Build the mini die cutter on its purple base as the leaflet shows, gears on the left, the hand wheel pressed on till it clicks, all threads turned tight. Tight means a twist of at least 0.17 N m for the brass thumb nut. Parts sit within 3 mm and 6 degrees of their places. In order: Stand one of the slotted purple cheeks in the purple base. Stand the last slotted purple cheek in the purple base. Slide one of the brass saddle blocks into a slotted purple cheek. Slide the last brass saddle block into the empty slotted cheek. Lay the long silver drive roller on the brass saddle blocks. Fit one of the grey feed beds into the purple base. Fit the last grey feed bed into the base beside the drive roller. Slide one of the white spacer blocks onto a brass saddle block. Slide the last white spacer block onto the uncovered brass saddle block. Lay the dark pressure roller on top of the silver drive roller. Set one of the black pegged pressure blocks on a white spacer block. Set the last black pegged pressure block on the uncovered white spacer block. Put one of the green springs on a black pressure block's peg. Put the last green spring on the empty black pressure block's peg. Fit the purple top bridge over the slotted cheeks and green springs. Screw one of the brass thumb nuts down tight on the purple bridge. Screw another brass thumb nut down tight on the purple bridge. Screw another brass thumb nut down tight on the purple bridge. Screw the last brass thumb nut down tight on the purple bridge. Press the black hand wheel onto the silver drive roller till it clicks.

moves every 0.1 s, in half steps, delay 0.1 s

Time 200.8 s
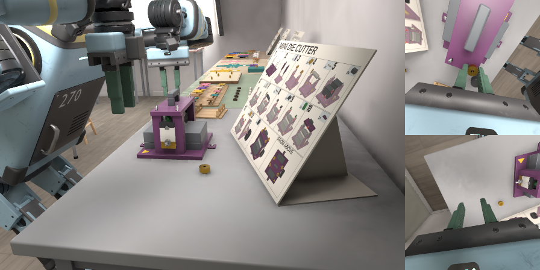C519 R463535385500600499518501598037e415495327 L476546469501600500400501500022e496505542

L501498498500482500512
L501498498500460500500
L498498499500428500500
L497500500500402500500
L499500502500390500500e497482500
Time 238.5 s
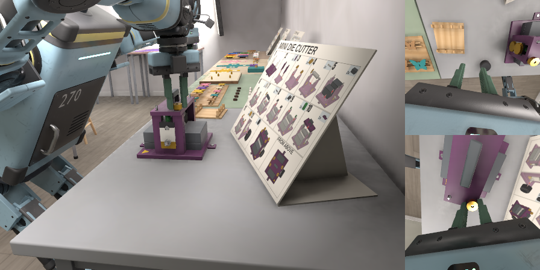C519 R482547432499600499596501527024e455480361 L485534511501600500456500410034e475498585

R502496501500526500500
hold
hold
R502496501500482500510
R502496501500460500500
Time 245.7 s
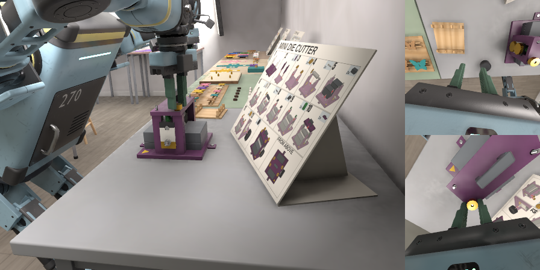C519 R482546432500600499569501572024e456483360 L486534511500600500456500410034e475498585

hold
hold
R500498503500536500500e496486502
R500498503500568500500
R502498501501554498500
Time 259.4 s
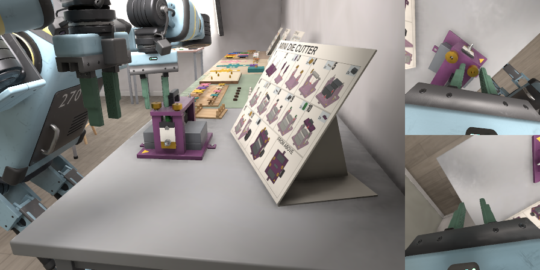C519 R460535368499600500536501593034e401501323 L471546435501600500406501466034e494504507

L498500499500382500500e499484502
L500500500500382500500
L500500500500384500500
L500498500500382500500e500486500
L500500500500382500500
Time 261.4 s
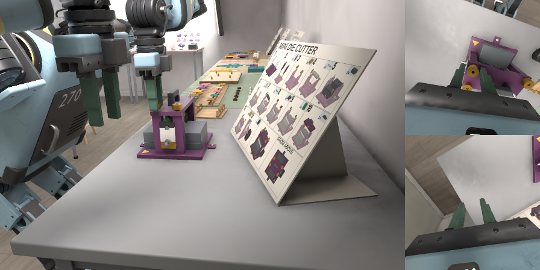C519 R460535368499600500536501593034e401501323 L470546434501600500502500600034e489483508

L500500500500390500500
L500500500500430500500
L500500500
L500500500500496500500
hold
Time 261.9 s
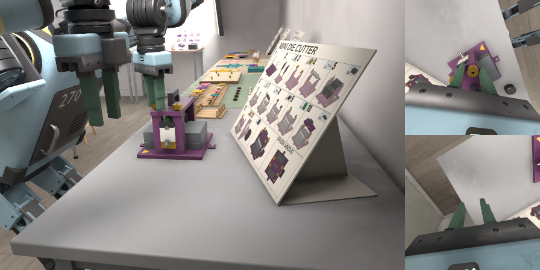C519 R460535368499600500536501593034e401501323 L470546434501600500441500581034e487478508

hold
L500500500500518500478
L500500500500540500500
L500500500500574500500e509518504
L503500500499602502500
L503500500499616502500e512528504
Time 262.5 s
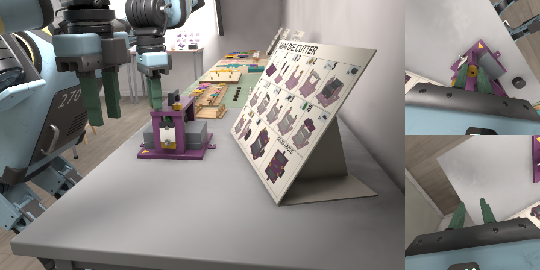C519 R460535368499600500536501593034e401501323 L470546434501600501468500595023e488480508

L504500498500618500500
L502500497498618499500
L502500497498618499500e510528500
L504500495500618500500
L504500495499618502500e505520496
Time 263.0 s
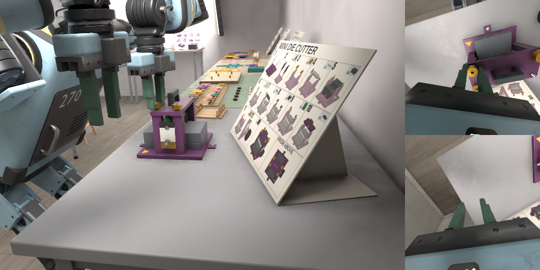C519 R460535368500600500536501593034e401501323 L470546435501600500568499573022e491488508

L502500494500620500500
L502500494500620500500
L502498494499620502500
L499498494499620502500e504520498
L499498494499618502500
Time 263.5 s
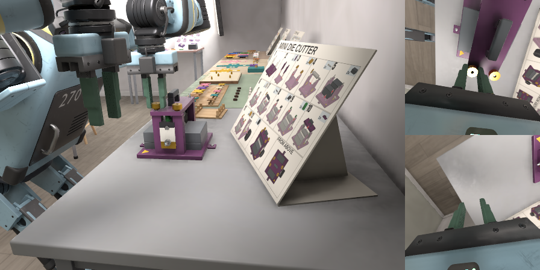C519 R460535368499600500536501593034e401501323 L470546435501600501596500473022e492494508

L499498494499620502500
L499498494499620502500e502518497
L498498496499618502500
L498498496499620502500e501512496
L498498496502620501500
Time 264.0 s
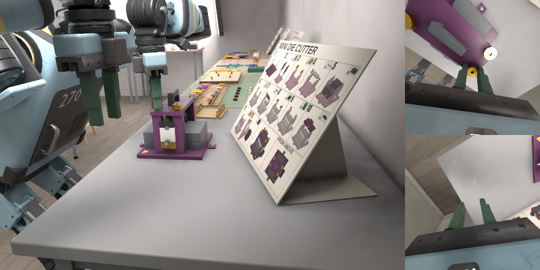C519 R460535368499600500536501593034e401501323 L471546435501600500520500402022e493499507

L498498496502620501500
L497498498502620501500e501514496
L498498499500618500500
L498498499502618501500
L498498499502618501500e499508494
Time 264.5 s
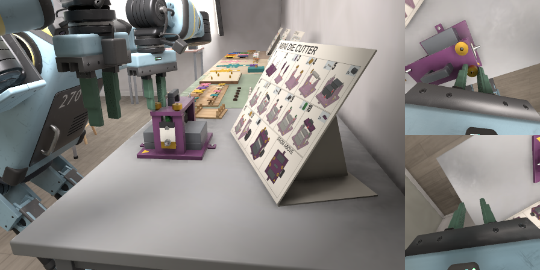C519 R460535368499600500536501593034e401501323 L471546434501600500422501438022e494503507

L500498500500612500500
L500498500500570500500
L500498500500524500500
L500498500500504500500
hold
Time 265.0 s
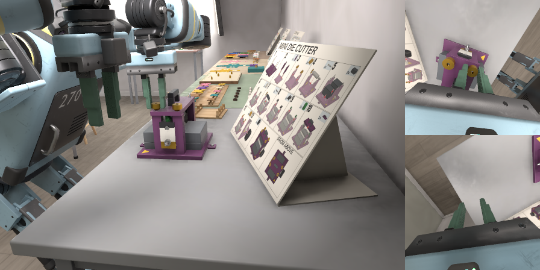C519 R460535368499600500536501593034e401501323 L470546434501600500400501507022e494505506

L500498500500498500512
L500498500500482500500
L500498500500462500500
L500500500500428500500e498490499
L500500500500398500500
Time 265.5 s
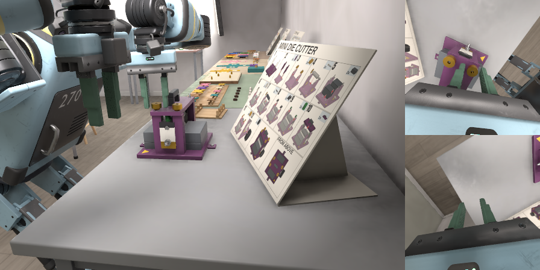C519 R460535368499600500536501593034e401501323 L470546434501600500400501493034e494505506

L502500501500384500500e499486502
L500502500500382500500
L500500500500382500500e499484502
L500500500500384500500
L500500500498380499500
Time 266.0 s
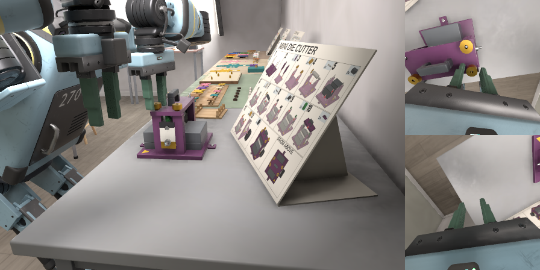C519 R460535368499600500536501593034e401501323 L470546434501600501453501411034e493501506

L500498500498380499500e498480506
L500500500500382500500
L500500500500382500500
L500500500500380500500e498484503
L500500500500382500500
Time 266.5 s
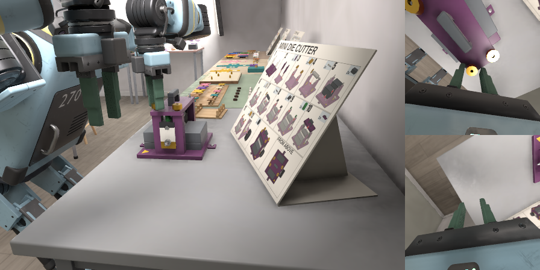C519 R460535368499600500536501593034e401501323 L470546434501600501558500418034e493497507

L500500500500384500500e496478505
L500500500498382499500
L500500500498380499500
L500500500499380502500e495476504
L500500500499382502500
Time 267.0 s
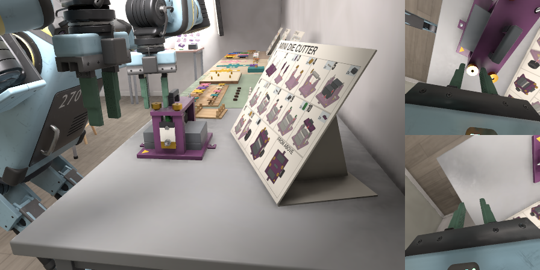C519 R460535368499600500536501593034e401501323 L470546434501600500599499515034e492492508

L500500500500382500500
L500500500500382500500e493478500
L500500500500382500500
L500500500500382500500e489468502
L500500500500380500500
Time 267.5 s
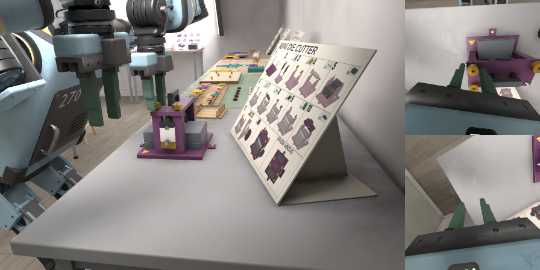C519 R460535368499600500536501593034e401501323 L471546434501600500533500594034e490485508

L500498500498382499500
L499500502498390499500e487470500
L499500502500430500500
hold
L501500498500496500500
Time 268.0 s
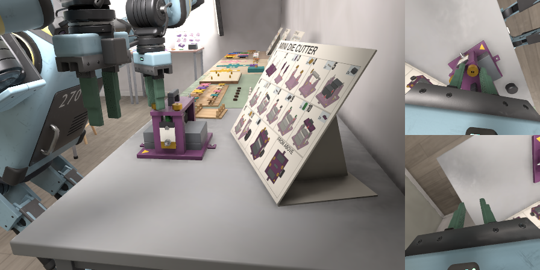C519 R460535368500600500536501593034e401501323 L470545434501600500442501581034e487478508

hold
hold
L500500500500518500478
L500500500500540500500
L500500500500574500500
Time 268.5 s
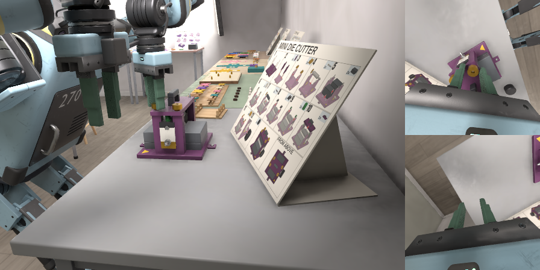C519 R460535368499600500536501593034e401501323 L470545434501600500444500583027e487478508

L501500498500602500500e512526501
L501500498500616500500
L501500498500620500500e510528497
L501500498502620501500
L502500497502620501500e508526499
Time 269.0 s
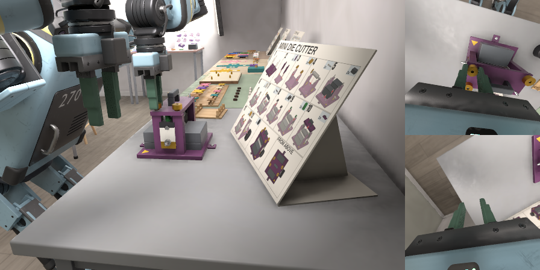C519 R460535368499600500536501593034e401501323 L470546435501600500529500596022e490485509

L502500497500620500500
L501500496500620500500
L501500496500620500500e506522499
L501500496499620502500
L501500496500620500500
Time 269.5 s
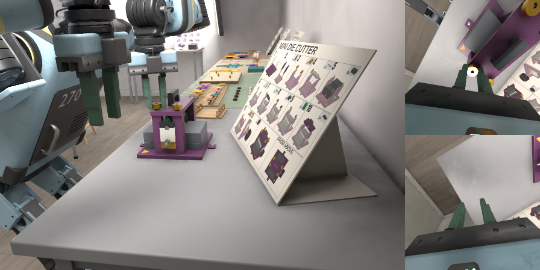C519 R460535368499600500536501593034e401501323 L470546435501600500598499517022e492492508

L501498496500620500500e502516494
L501498496500620500500
L501498496499622502500
L500498497502618501500e502518494
L500498497500618500500
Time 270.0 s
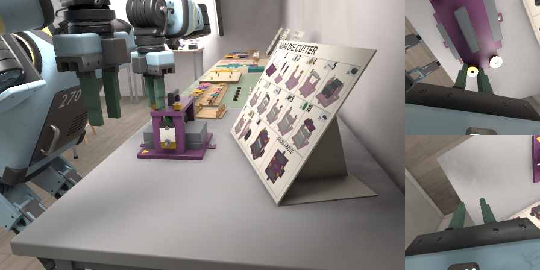C519 R460535368499600500536501593034e401501323 L470546435501600500560500420022e493498508

L500498497500620500500e501512496
L500498497500620500500
L500498497500618500500
L500498497502620501500e501512498
L500498497502618501500
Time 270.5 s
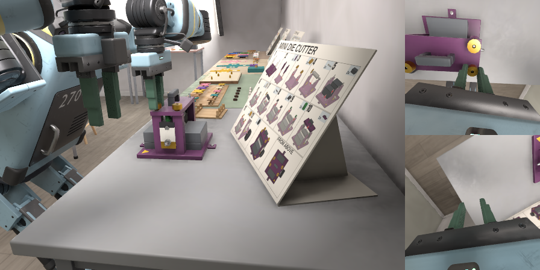C519 R460535368499600500536501593034e401501323 L470546435501600500456501410022e494502507

L500498497500620500500
L500498497500618500500e499508494
L501498498500612500500
L501498498500572500500
hold
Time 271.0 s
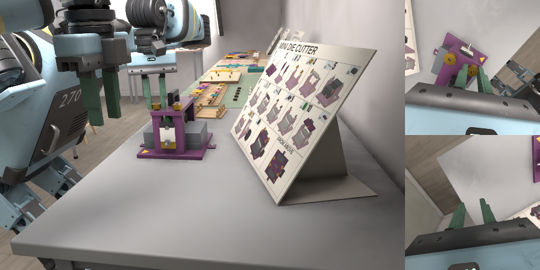C519 R460535368499600500536501593034e401501323 L470546435501600500400501495022e494505506

hold
hold
L501498498500482500512
L501498498500460500500e499482502
L500498500500426500500e496458505
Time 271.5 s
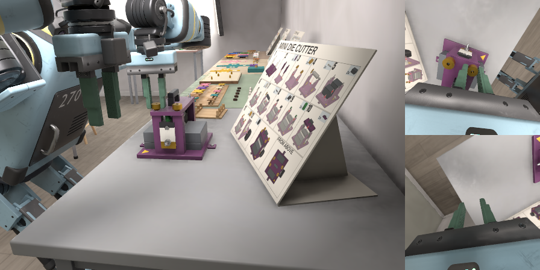C519 R460535368499600500536501593034e401501323 L470546434501600500400501503028e494505506

L500500500500396500500e498460506
L500500500500382500500
L500502500500378500500e498482503
L500500500498380499500
L500498500498380499500
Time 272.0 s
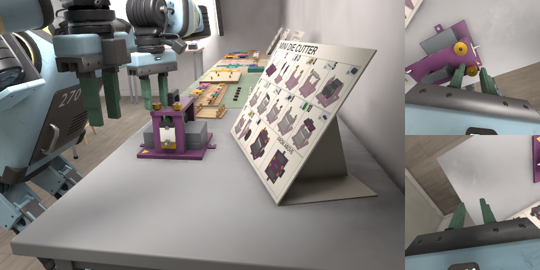C519 R460535368499600500536501593034e401501323 L470546434501600501436501423034e493497507

L499500502500380500500e496478505
L500500500500380500500
L500500500500384500500
L500500500500390500500
L500500500500388500500
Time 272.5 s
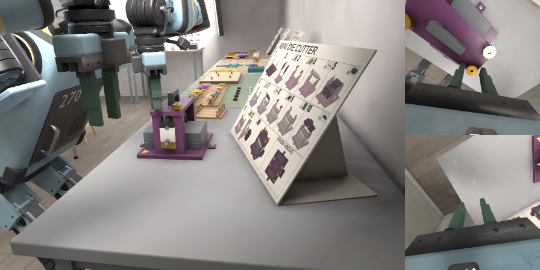C519 R460535368499600500536501593034e401501323 L470546434501600501539500408034e492493508

L500500500500382500500
L500500500500380500500
L500500500498382499500e493474502
L500500500498380499500
L500500500500380500500
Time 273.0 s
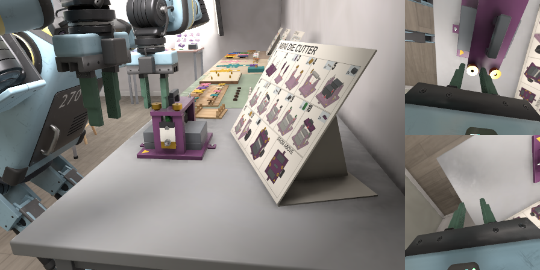C519 R460535368499600500536501593034e401501323 L470546434501600500600499491034e491488508

L500500500500380500500e490472500
L500500500500380500500
L499498502500380500500e487468500
L500500500500382500500
L500500500498380499500e483464500
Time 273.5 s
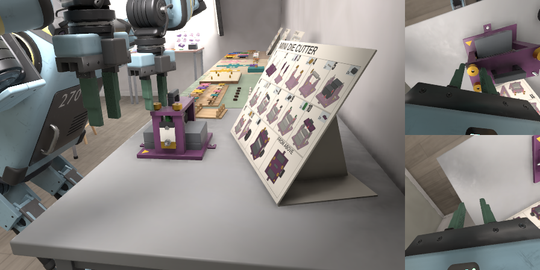C519 R460535368499600500536501593034e401501323 L470546434501600500552499585034e488481508

L500500500498380499500
L500500500500380500500e480462497
L500500500500384500500
L500500500500420500500
L500500500500466500500
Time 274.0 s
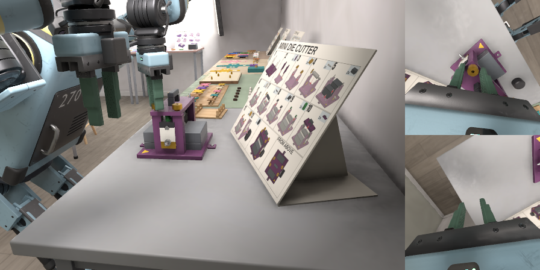C519 R460535368500600500536501593034e401501323 L471546434501600500448500585034e483471507

L500500500
hold
L500500500500502500478
L500500500500514500500
L500500500500534500500
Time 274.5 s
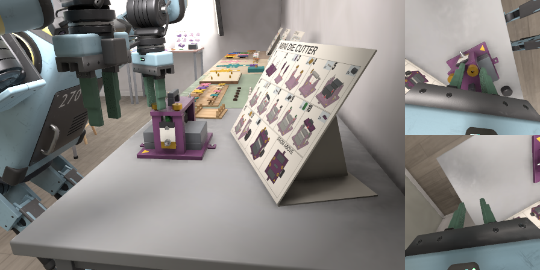C519 R460535368499600500536501593034e401501323 L470546434501600500436500577034e483470507

L501500498498566499500e510516503
L501500498500596500500
L501500498499614502500e519534504
L501500498499618502500
L501498498500620500500
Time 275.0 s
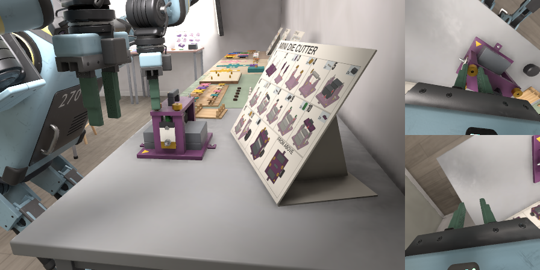C519 R460535368499600500536501593034e401501323 L470546435501600500498500600022e486476508

L501498498500618500500e513530500
L500498497500618500500
L501498496500618500500e510528497
L501498496502620501500
L501498496502620501500e508526496
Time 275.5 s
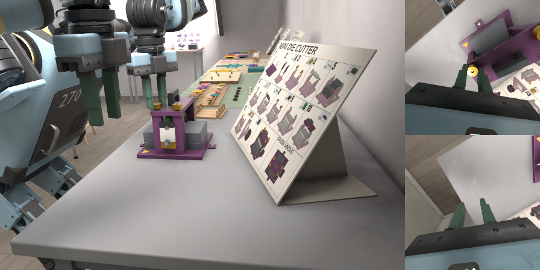C519 R460535368499600500536501593034e401501323 L470546435501600500588499548022e490485509

L501498496500620500500
L501498496499620502500
L500498497499620502500e506522499
L500498497499618502500
L500498497499620502500
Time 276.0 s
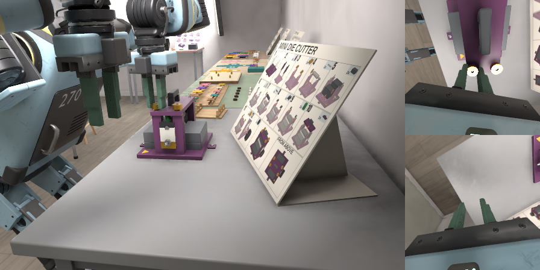C519 R460535368499600500536501593034e401501323 L470546435501600501583500444022e492492508

L500498497499620502500e504520498
L500498497500618500500
L500498497500618500500
L500496497500620500500e502516497
L500496497500618500500
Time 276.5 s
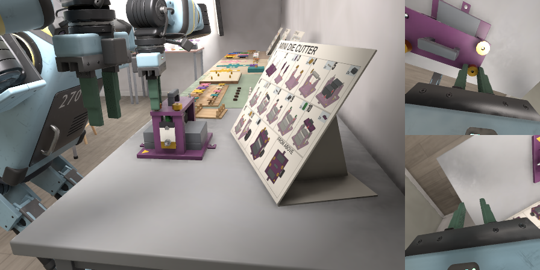C519 R460535368499600500536501593034e401501323 L470546435501600500487500401022e493498507

L500496497502618501500e501512496
L500496497502620501500
L500496497500618500500e501512498
L501496498500614500500
L501496498500580500500
